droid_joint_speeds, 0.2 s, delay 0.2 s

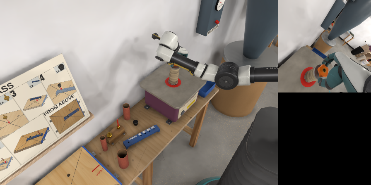R joints 62 -9 40 -42 -111 98, 607 -247 338, 0 1 -100, -21 -98 -1, 45, tips 15 16 124, 24 77 126, 7 77 125, -10 40 66, -21 39 59. Torso joints 453. Base. Camera 242 673 1099, 39 -58 -72, -84 -54 -2

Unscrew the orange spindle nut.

[-0.04, -0.01, 0.07, -0.02, 0.03, -0.09, 0.79, 0.006, 0.024, -0.012, -0.007, 0.008, -0.007, -0.004, 0.010, -0.011, 0.000, 0.000, -0.005, -0.001, 0.000, -0.005, 0.000, 0.000, 0.000, 0.00]
